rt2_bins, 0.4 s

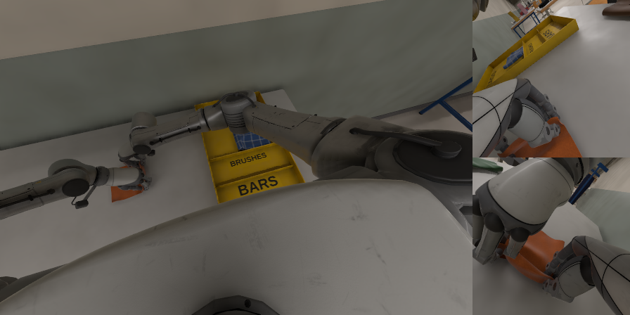R 513 298 818, 0 5 -100, -3 100 5, 0, tips 18 45 133, 25 61 135, 6 59 134, -11 46 61. L 400 297 818, 0 5 -100, -2 100 5, 2, tips 17 -42 133, 25 -60 135, 7 -59 135, -11 -46 61. Base. Camera 114 -16 1461, 41 -14 -90, -31 -95 0

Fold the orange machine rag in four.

0 128 129 134 126 129 128 255 128 128 128 128 128 128 128 127 128 128 128 128 128 129 134 126 129 128 255 128 128 128 128 128 128 128 129 128 127 127 127 128 128 128
